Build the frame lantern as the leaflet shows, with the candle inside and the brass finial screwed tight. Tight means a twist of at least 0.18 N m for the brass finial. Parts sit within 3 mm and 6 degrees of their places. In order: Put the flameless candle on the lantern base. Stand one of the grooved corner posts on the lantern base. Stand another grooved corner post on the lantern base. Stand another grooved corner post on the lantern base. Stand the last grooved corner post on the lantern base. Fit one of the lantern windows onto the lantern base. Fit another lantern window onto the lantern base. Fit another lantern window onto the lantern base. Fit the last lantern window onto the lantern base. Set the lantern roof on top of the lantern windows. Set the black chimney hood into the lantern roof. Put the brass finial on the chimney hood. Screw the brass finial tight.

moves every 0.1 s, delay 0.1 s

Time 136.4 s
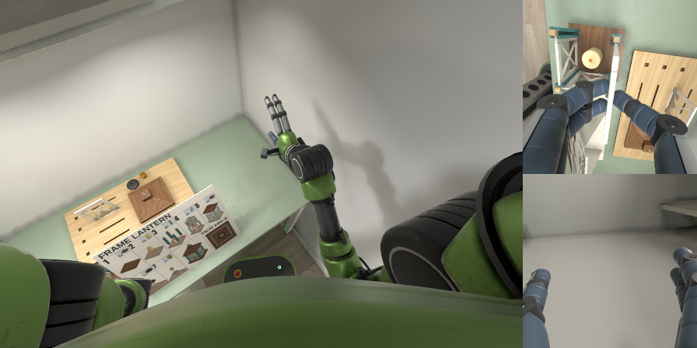C563 R505628364460508591497400507126t500425646i512574647m488574647e557648245 L332662249503600496440505580001t500510645i512492647m488492646e418646240 E492564

L501502499
L501503499
L501503499
L501503499
hold
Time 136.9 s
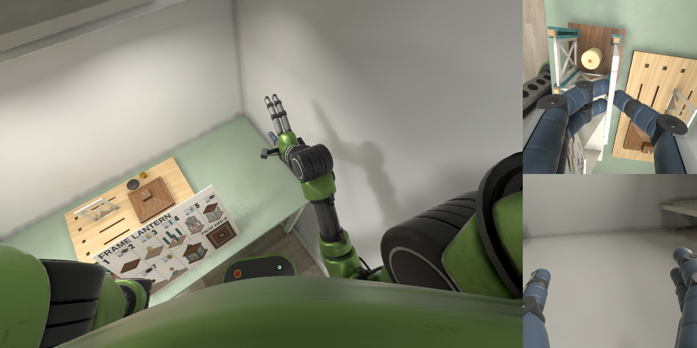C563 R505628364460508591497400507126t500425646i512574647m488574647e557648245 L332664249503600496439505579001t500510645i512492647m488492646e418646240 E492564

hold
hold
hold
L502509500
L502520500
L502533500500501500500
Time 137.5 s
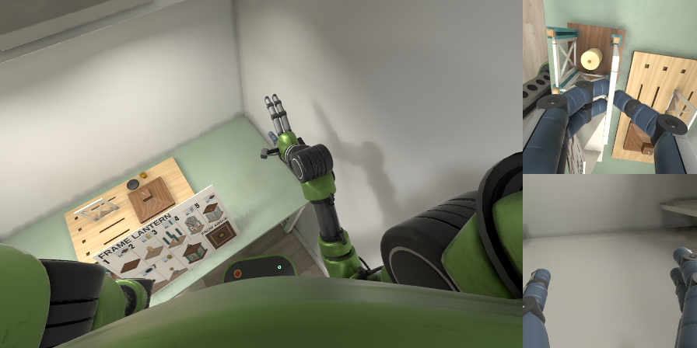C563 R505628364460508591497400507126t500425646i512574647m488574647e557648245 L332665249503600496439505579001t500510645i512492647m488492646e418646240 E492564

L502541499
L502546499
L502548499
L501548500500501501500
L501546500
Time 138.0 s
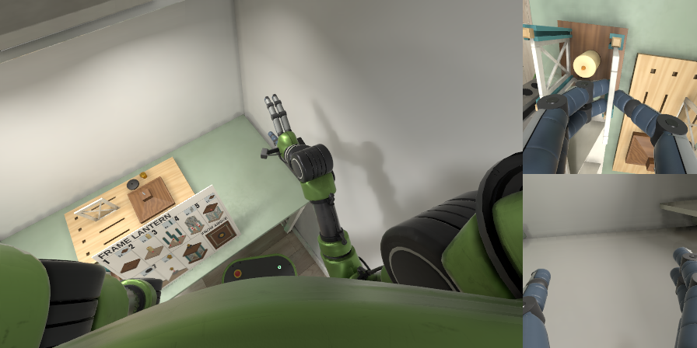C563 R505628364460508591497400507126t500425646i512574647m488574647e557648245 L332682249503600496440505580001t500510645i512492647m488492646e424648240 E492564

L502539500
L502531499
L502523499
L501517499
L501510499
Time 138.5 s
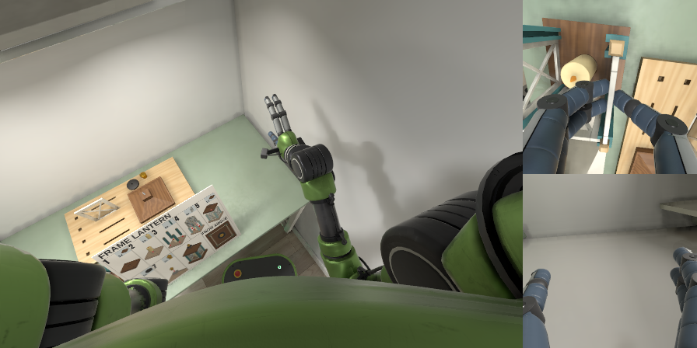C563 R505628364460508591497400507126t500425646i512574647m488574647e557648245 L332696249503600496440505580001t500510645i512492647m488492646e427648240 E492564

hold
hold
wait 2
Lt500492497i500508497m500508497
Lt500497499i500503499m500503499
L501499500t500501500i500499500m500499500
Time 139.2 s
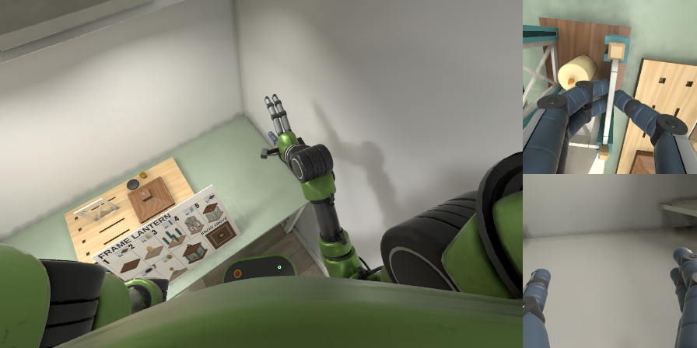C563 R505628364460508591497400507126t500425646i512574647m488574647e556648245 L332698249502600496440505580002t500511645i512492647m488491646e427648240 E492564

L501497499t500502500i500498500m500498500
L501488499t500503500i500497500m500497500
L500478501t500504500i500496500m500496500
L499473512t500507500i500492500m500493500
L499476526t500505500
L497484548501501500500
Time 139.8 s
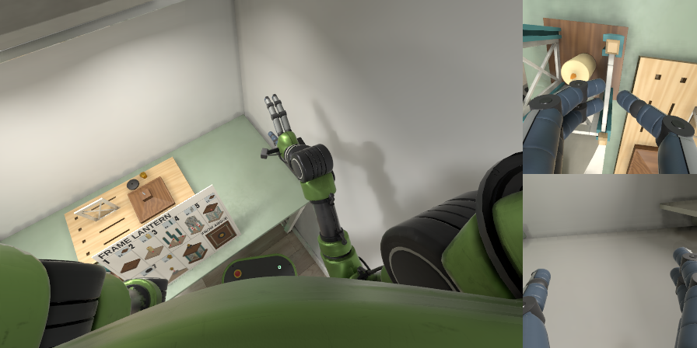C563 R505628364460508591497400507126t500425646i512574647m488574647e557648245 L332692251502600496440505580015t500517645i512485647m488485646e427648240 E492564

L495491566502501501500m500498500
L493497580
L493500586502501501500
L493502589502501501500
L493503589
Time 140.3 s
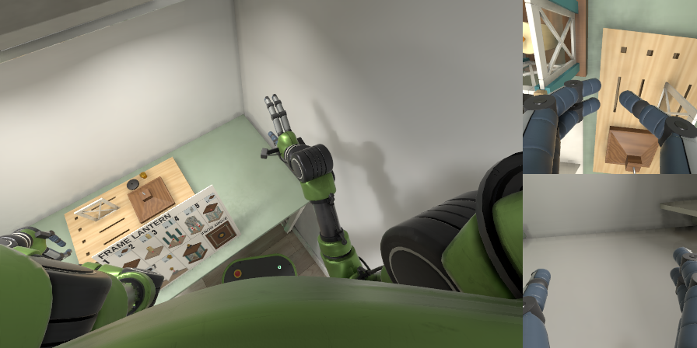C563 R505628364460508592497400507126t500425646i512574647m488574647e557648245 L329690278502600497441504581019t500519645i512482647m488483646e422647245 E492564

L494505586503501502500
L495505581
L496504566
L497502550
L499501529
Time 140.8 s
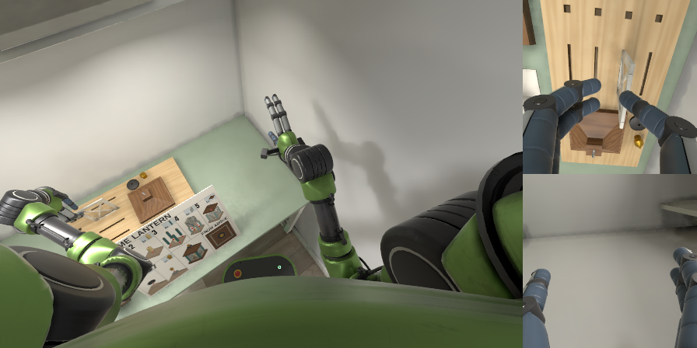C563 R505628364460508591497400507126t500425646i512574647m488574647e557648245 L326692309501600499442501581019t500519645i512482647m488482646e413643255 E492564

L500500514
L501500504501500501500
hold
hold
hold
